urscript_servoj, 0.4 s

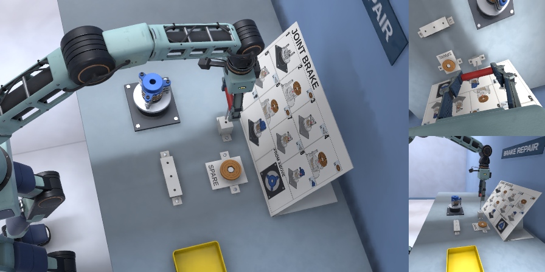R joints -6 48 -2 60 2 71 9, 664 57 986, 1 0 -100, 8 100 0, 78. Torso joints 353. Base. Camera 278 -641 2384, 19 39 -90, 96 -25 9
servoj([-0.1108, 0.8378, -0.0411, 1.0513, 0.0321, 1.2439, 0.1545])
rq_move(111)
set_torso([0.353])
set_base([0.000, 0.000, 0.0000])

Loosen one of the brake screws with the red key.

servoj([-0.2724, 0.6777, -0.1932, 1.2138, 0.1295, 1.2497, 0.8898])
rq_move(129)
